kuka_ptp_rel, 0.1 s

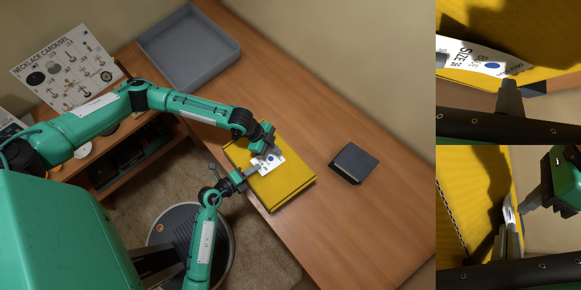R joints 1 2 -42 101 -58 -52 152, 562 -5 935, 96 -3 -28, 28 -2 96, 0. L joints 55 27 -76 86 65 -43 -8, 659 -8 943, 31 -59 -74, 88 47 0, 0. Torso joints 785. Base. Camera 427 -161 1724, 9 38 -92, 79 -59 -16

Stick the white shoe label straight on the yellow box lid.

R: PTP_REL {A1 0.02, A2 -0.03, A3 0.01, A4 -0.03, A5 0.04, A6 -0.03, A7 -0.06}
L: PTP_REL {A1 -0.56, A2 -0.36, A3 -0.16, A4 -0.85, A5 -0.13, A6 0.68, A7 -0.54}
L: GRIP(0.5)
